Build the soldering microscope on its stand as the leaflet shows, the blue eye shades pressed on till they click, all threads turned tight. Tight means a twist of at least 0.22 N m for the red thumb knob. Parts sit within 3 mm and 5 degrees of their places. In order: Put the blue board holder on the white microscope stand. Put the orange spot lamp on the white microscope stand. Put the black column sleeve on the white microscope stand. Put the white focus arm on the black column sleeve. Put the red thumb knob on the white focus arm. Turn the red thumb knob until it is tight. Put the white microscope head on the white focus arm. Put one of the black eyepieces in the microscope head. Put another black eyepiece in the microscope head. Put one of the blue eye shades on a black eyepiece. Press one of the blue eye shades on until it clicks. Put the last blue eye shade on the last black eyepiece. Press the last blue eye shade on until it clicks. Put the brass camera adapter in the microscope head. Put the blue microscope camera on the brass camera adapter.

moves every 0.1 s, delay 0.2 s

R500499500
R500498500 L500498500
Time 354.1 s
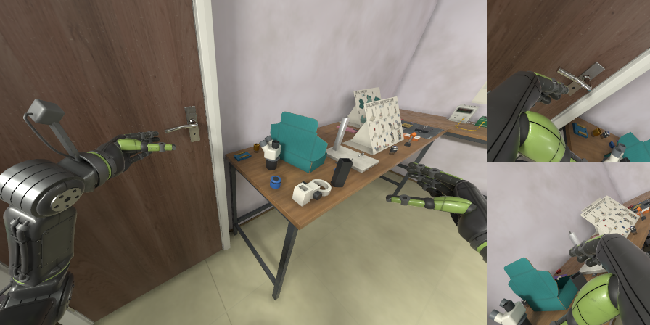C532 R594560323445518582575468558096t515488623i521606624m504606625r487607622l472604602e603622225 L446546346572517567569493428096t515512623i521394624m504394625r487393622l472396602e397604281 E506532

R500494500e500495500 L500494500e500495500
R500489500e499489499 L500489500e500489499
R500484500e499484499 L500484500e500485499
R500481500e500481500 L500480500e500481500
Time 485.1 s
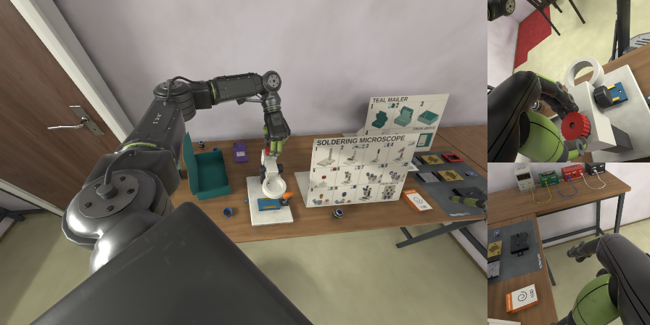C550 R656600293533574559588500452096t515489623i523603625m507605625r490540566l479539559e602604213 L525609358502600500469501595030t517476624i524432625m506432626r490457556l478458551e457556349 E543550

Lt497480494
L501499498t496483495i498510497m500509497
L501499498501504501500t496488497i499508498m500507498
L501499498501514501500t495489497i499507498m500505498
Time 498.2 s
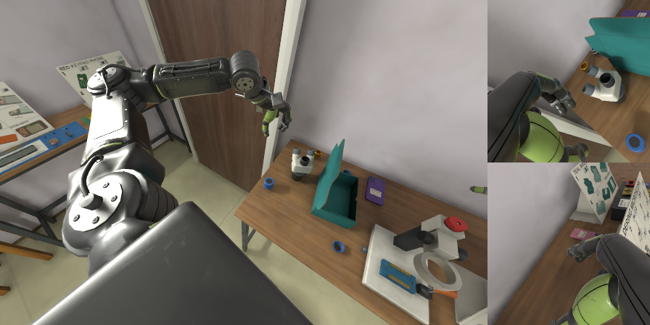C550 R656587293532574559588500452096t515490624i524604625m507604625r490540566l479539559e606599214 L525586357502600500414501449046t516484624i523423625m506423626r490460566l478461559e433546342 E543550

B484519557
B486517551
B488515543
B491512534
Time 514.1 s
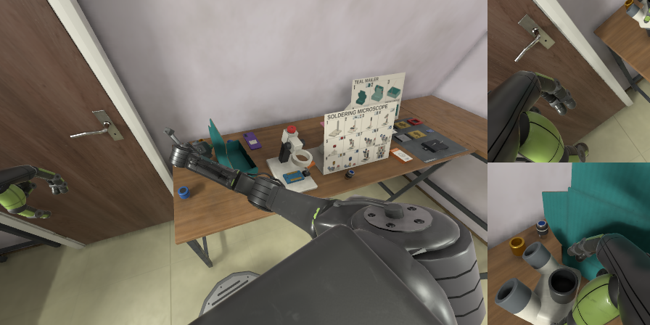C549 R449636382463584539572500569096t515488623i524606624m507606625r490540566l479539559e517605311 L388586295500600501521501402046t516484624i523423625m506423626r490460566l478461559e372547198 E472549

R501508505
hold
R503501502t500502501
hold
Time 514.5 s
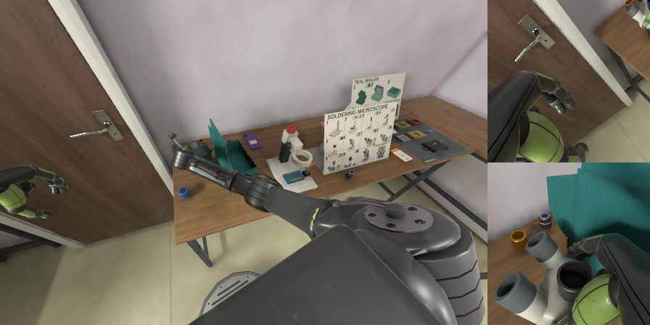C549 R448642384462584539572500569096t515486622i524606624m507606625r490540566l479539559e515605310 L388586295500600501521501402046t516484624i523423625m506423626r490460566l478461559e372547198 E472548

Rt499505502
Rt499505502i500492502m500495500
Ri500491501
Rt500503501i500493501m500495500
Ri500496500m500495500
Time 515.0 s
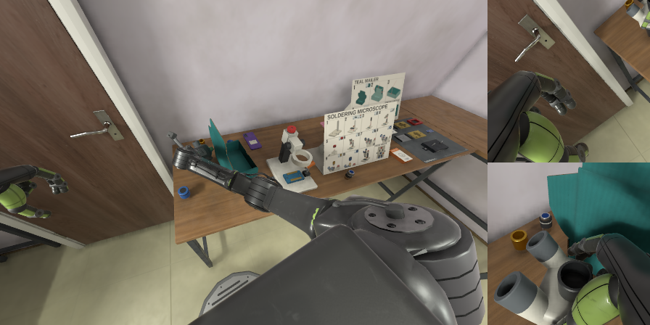C548 R448642385462584539572500570096t515484622i524605624m507606625r490540566l479539559e515605311 L388586295500600502521501402046t516484624i523423625m506423626r490460566l478461559e372547198 E472549

Ri500495500m500495500
Rm500495500
Ri500496500m500495500
Ri500495500m500495500
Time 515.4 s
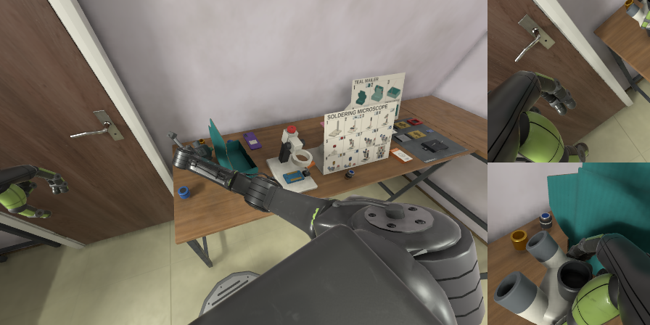C548 R448642385462584539572501570096t516483621i524594626m507597625r490540566l479539559e515605311 L388586295500600501521501402046t516484624i523423625m506423626r490460566l478461559e372547198 E472549

Ri500495500m500495500
Ri499500500m500495500
Ri500501500m500495500
Rt499510503i500499500m499500500
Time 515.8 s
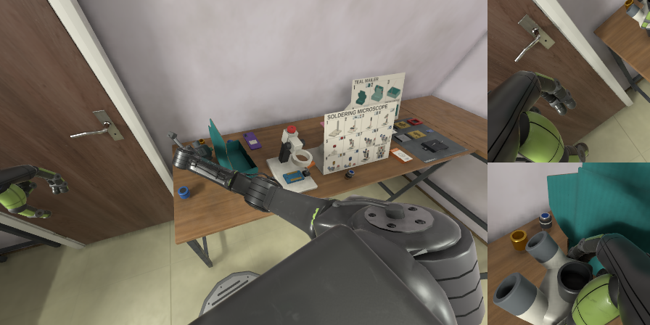C548 R448642385462584539572500569091t516483621i524589625m506590625r490540566l479539559e515605311 L388586295500600501521501402046t516484624i523423625m506423626r490460566l478461559e372547198 E472549

Rt500523505i500492500m500494499r500500499l500501499
Rt500537506i499485500m500487498r500500497l500501498
Rt500544503i499480499m500480497l501500497
Rt500540502i498478498m499479496r500500497l501501497
Rt500537502m499477496r500500497
Rr500500497l500500498
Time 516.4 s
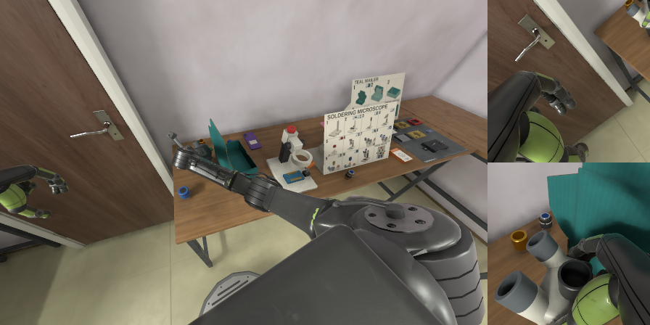C548 R448642385462584539572500569083t516492624i524590625m506590625r490540564l479540558e515605311 L388586295500600502521501402046t516484624i523423625m506423626r490460566l478461559e372547198 E472549

Rr500500497l500500498
R503500501
R503496501i499477499r500501497l500501498
R503490501
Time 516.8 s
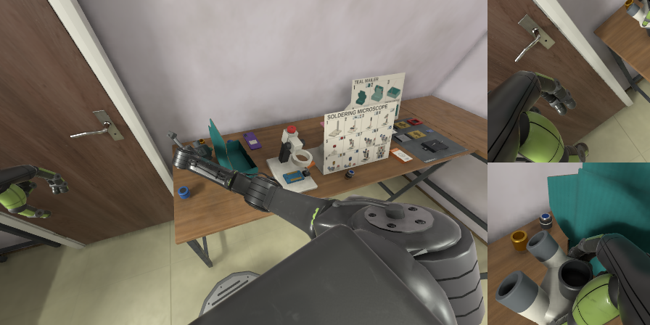C548 R448642385462584539572500570081t516495624i523590625m506591626r490540560l479540554e515605311 L388586295500600501521501402046t516484624i523423625m506423626r490460566l478461559e372547198 E472549

R502485500
R501482499i499476498r500501499l500501499
R501484498
R502487498
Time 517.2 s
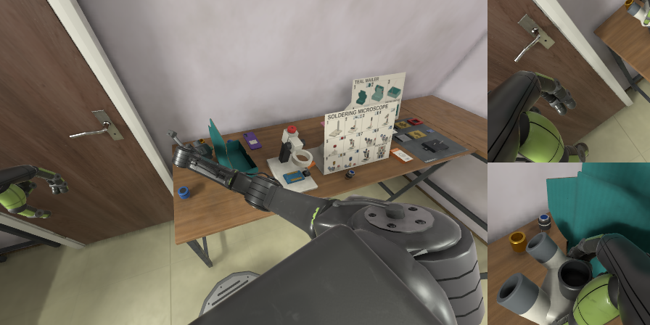C549 R449641384463585538572500569080t513496624i523591626m505591626r490541558l478541552e516604310 L388586295500600501521501402046t516484624i523423625m506423626r490460566l478461559e372547197 E472549

Rt506533502r500501499
hold
R500495498
R496491492501496500500
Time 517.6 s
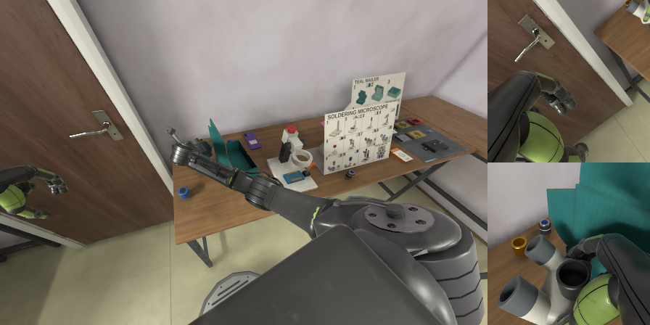C549 R448637384462584539572500569080t512496624i524590626m505591626r490542557l478542551e516604311 L388586295500600502521501402046t516484624i523423625m506423626r490460566l478461559e372547197 E472549

R493486486501492500500
R496483482500489501500
R500481482500486501500
R504482483500485500500t506533502i498476498r499501499e521505505
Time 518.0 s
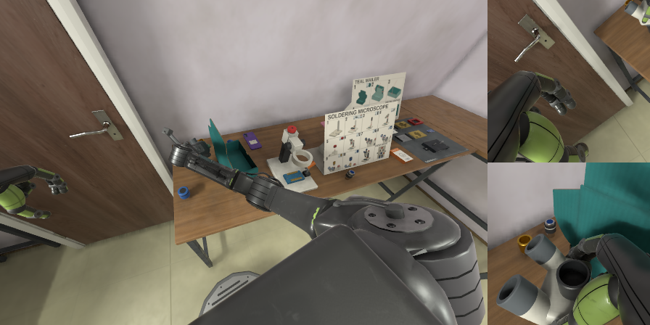C549 R446635381460584537568500573080t513496624i524590626m505591626r490542556l478542551e517605310 L388586295500600501521501402046t516484624i523423625m506423626r490460566l478461559e372547197 E472548

R505482483500485500500e521503506
R506482483500485500500e520503504
R506482483500485501500e519503504
R505481483500486501500e518501505
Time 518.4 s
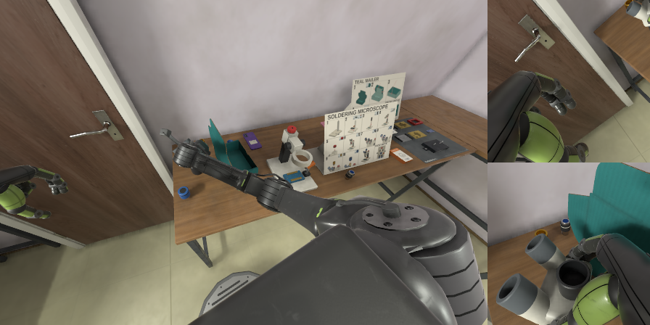C549 R446629374453584527550500586080t515496625i523590626m505591626r490543556l478542551e526608311 L388586295500600501521501402046t516484624i523423625m506423626r490460566l478461559e372547197 E472549

R505482483500486500500e517500505
R505482484500485500500t503532502e517498505
R506483484500485501500e517498506
R507483485500485501500e517497506
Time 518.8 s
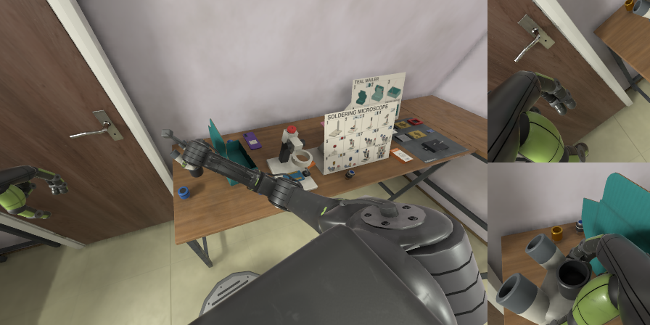C549 R447623366448584516530500595080t515496625i523590626m505591626r490543556l478542551e534610313 L388586295500600501521501402046t516484624i523423625m506423626r490460566l478461559e372547197 E472548

R508484485500485500500e517496506
R508483486500485500500e517495506
R509484486500486500500e517495506
R510484487500486501500e517494506
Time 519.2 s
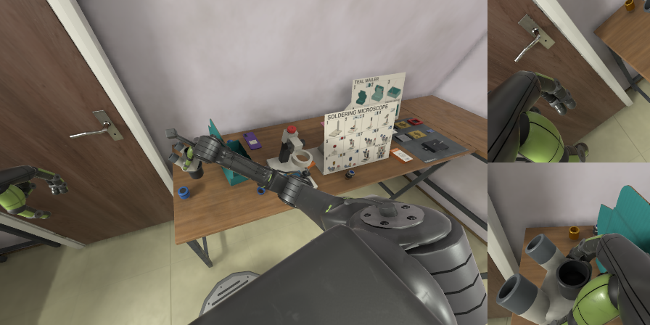C549 R449617359446584504507500600080t515496625i523590626m505591626r490543556l478542551e542609315 L388586295500600501521501402046t516484624i523423625m506423626r490460566l478461559e372547197 E472549

R510485487499485501500e517493506
R511486488499485500500e517492507
R512486489500486500500e517492507
R513486489500486500500e518491506
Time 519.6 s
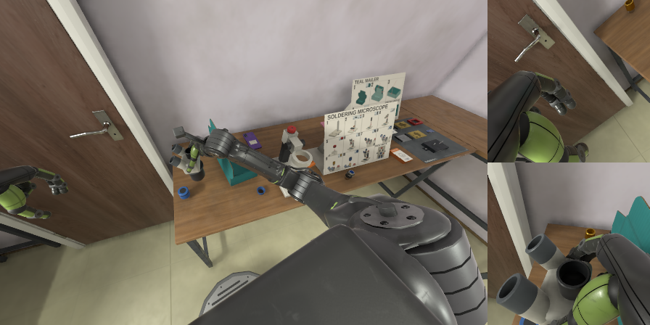C549 R452612353446584491485500599080t515496625i523590626m505591626r490543556l478542551e550607317 L388586295500600501521501402046t516484624i523423625m506423626r490460566l478461559e372547197 E472549

R513486489500485500500e517491505
R514486490500485501500e517490505
R514487490500485501500t503531502e517490505
R515487491500486500500e516490504
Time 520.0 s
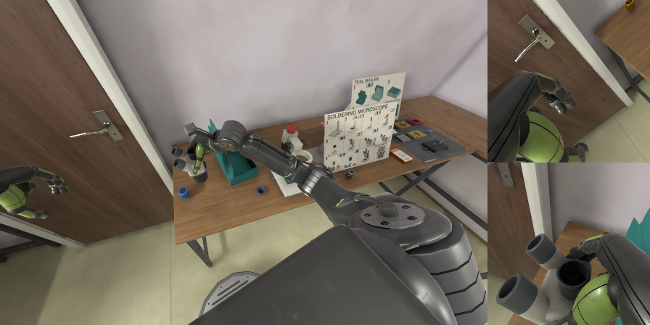C549 R457608348449584480463500593080t514496625i523590626m505591626r490543556l478542551e558603319 L388586295500600501521501402046t516484624i523423625m506423626r490460566l478461559e372547197 E472548

R516488492500486500500e515490504
R516489492500485500500e515491503
R517489492500485500500e514490503
R517489493500486500500e513490503
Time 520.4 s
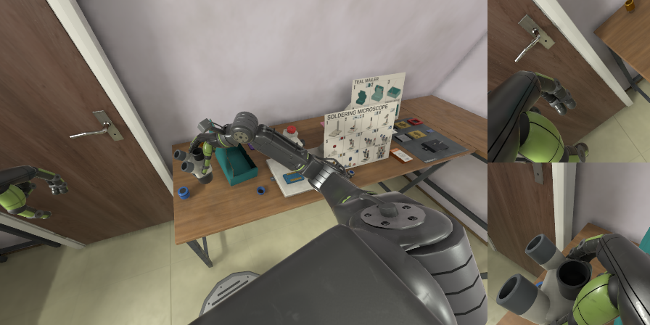C549 R463604343455584469443500582080t514496624i523590626m505591626r490543556l478542551e565599321 L388586295500600501521501402046t516484624i523423625m506423626r490460566l478461559e372547197 E472548

R517489493500486500500e512492502
R517489493500485500500e510492502
R517489493500485500500e508492502
R517490493499486500500e507493502
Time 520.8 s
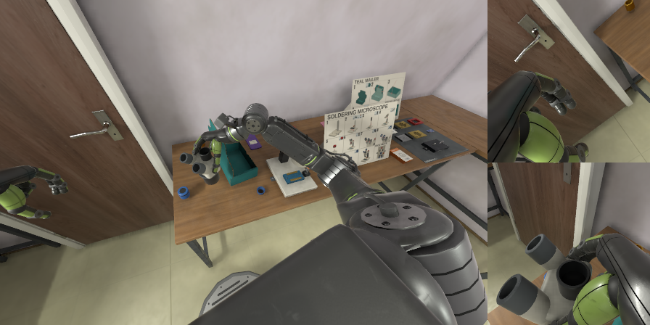C549 R470601340463584460426500568080t514496624i523590626m505591626r490543556l478542551e571596321 L388586295500600501521501402046t516484624i523423625m506423626r490460566l478461559e372547197 E472549

R517490492499486500500
R517490492500485500500
R517489492500485500500
R517490492500485499500
